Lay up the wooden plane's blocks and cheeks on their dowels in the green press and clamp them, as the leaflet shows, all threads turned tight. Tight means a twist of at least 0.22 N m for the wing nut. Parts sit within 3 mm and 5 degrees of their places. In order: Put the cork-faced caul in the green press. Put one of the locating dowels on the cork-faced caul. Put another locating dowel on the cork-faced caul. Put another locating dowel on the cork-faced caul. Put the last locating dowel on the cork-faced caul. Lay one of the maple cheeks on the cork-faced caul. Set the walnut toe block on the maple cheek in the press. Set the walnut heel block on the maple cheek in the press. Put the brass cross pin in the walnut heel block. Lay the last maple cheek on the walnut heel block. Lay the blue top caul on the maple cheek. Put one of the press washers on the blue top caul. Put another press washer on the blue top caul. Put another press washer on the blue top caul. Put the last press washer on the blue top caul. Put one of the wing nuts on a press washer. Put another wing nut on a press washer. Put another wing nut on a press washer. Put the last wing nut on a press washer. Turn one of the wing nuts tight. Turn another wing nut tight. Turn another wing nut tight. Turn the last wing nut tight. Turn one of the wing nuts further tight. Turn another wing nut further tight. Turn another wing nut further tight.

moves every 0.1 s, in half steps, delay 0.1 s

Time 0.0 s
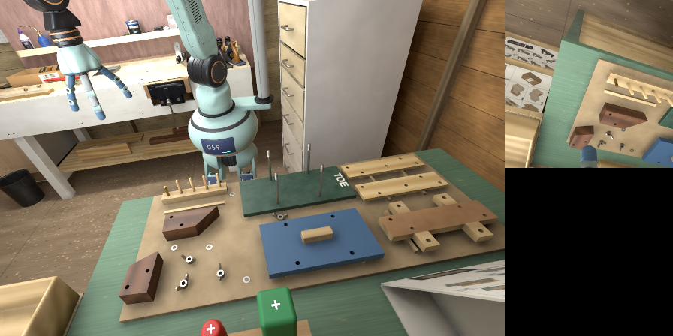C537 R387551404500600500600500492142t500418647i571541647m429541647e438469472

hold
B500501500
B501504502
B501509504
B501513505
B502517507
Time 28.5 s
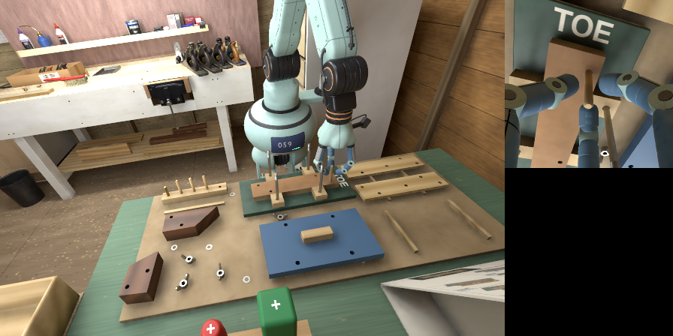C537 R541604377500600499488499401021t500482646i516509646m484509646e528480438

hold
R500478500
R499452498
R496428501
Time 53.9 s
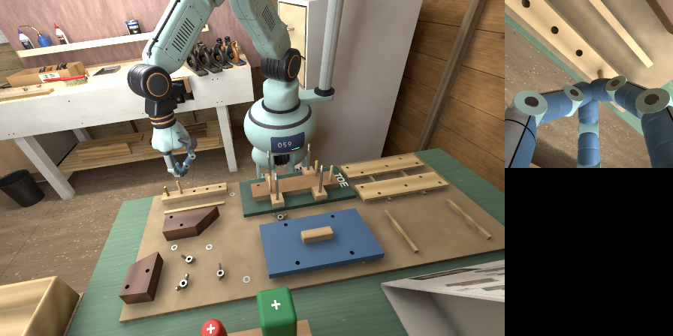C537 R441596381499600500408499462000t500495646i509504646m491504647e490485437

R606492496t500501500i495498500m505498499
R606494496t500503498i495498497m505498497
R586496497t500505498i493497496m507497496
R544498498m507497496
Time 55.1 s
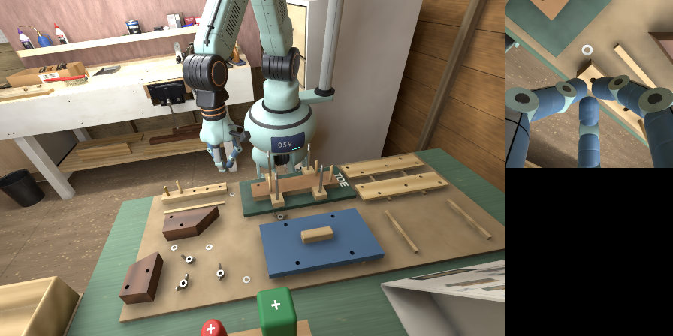C537 R467595381499600500408499461015t500485646i514508646m487508647e502479440

Rt500498500i501501500
Rm499500500
hold
hold
R487488500
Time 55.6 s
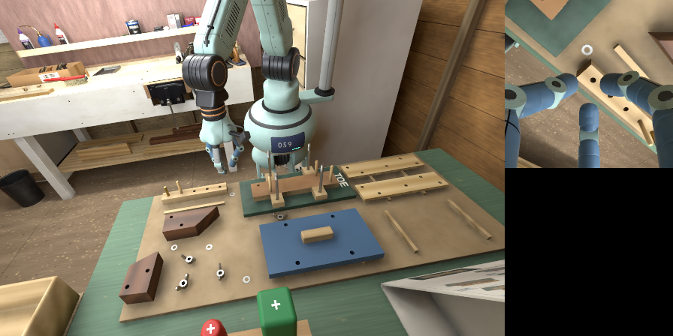C537 R467595381499600500408499461022t500481647i516510647m483510646e502479440

R470478501
R440490504
R410508504
R392516505
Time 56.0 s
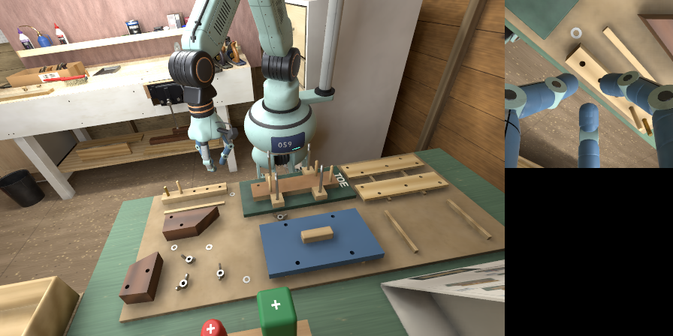C537 R455593381500600500408500461022t500481647i516510647m483510646e497481439

R391518503
R400518505
R412520505
R437526504
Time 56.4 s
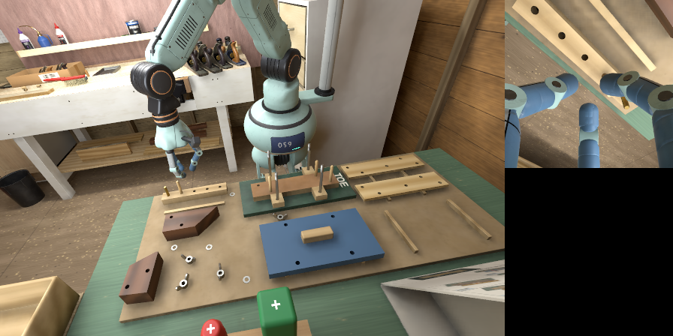C537 R433597382500600500408500461022t500481647i516510647m483510646e484489435

R466530501
R487520500
hold
R500500500
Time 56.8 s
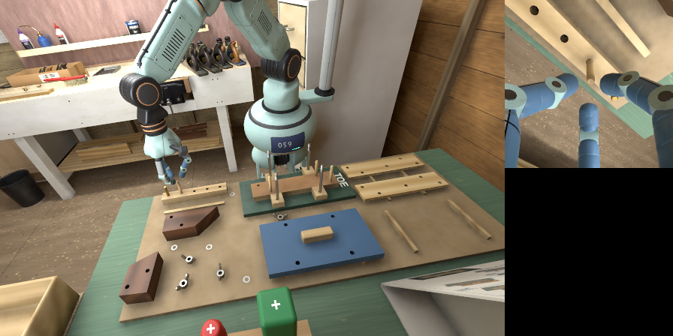C537 R428601382500600500408500461022t500481647i516510647m483510646e481492434

hold
R499502498
R502512496
R505524494
R504530495
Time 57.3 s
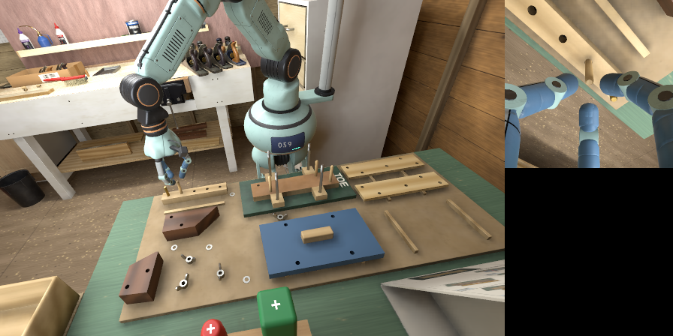C537 R428602382499600500408499462022t500481647i516510647m483510646e480492433

R502528499
R500518500
hold
hold
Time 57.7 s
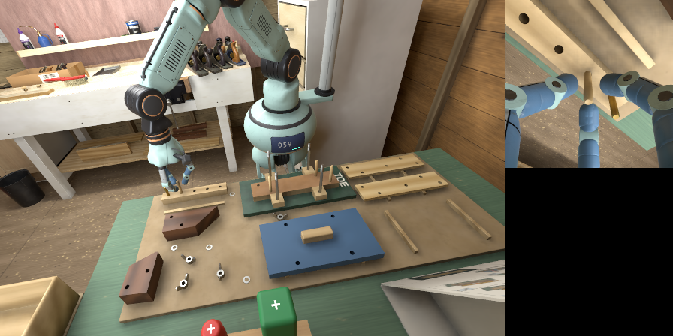C537 R428608381499600500408499461022t500481647i516510647m483510646e479495431

Rt500505500i496497500m504498500
hold
Rt500505500i496497500m504498500
Rt500505500i495497500m504497500
